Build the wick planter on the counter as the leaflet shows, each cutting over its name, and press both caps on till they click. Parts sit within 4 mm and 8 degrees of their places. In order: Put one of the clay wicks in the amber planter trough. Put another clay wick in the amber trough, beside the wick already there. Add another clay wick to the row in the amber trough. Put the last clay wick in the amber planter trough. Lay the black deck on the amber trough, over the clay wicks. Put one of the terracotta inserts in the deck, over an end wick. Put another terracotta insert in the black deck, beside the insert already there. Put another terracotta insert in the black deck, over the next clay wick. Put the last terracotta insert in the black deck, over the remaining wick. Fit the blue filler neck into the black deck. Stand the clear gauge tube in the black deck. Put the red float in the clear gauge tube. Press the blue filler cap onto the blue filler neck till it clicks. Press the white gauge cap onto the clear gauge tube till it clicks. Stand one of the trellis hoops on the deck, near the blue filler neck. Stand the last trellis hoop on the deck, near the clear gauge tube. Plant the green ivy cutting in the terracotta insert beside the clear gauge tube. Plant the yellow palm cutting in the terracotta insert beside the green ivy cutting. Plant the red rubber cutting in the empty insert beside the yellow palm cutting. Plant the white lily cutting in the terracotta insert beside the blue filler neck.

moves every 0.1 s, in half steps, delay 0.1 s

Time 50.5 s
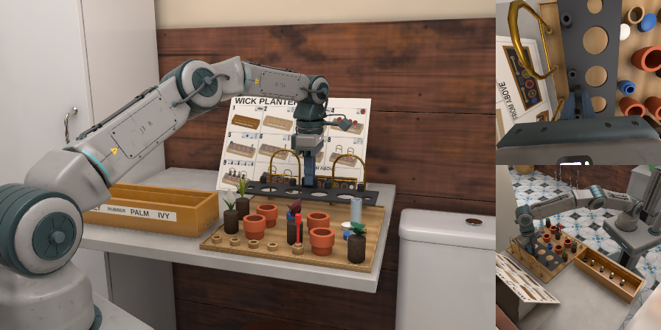C515 R539580528498600502465501406012e474519469

R466398500
R447410498e455446494
R422444498
R402478498
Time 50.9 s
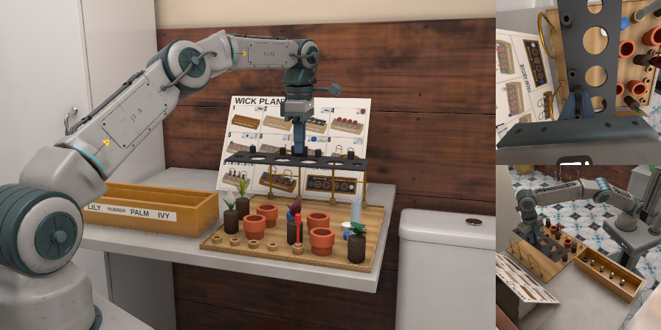C515 R528563528498600502465501406012e465508467

R392500495
R390506494
R389506495
R390506498
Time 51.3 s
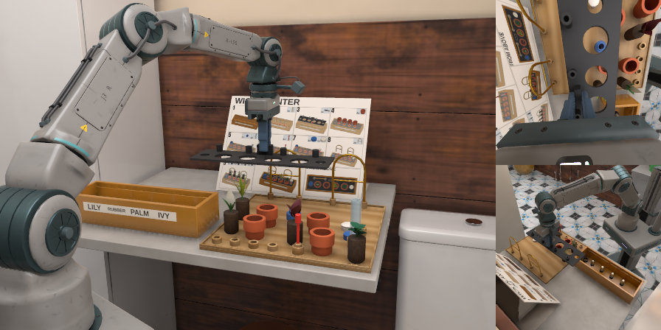C515 R505564527498600501465501406012e447493463

R392506498
R391508497
R391506497
R390506498
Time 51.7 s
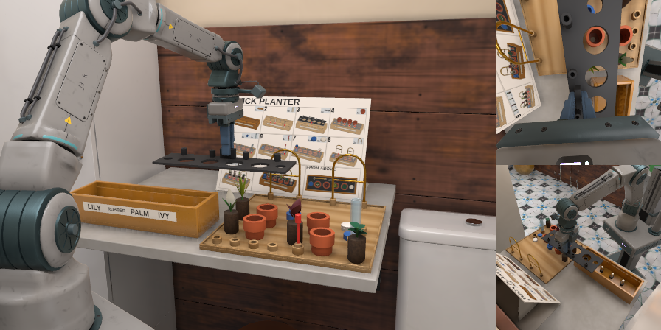C515 R482566527499600501465501406012e433485457

R391506499
R390508498
R391508497500500500500
R391508497
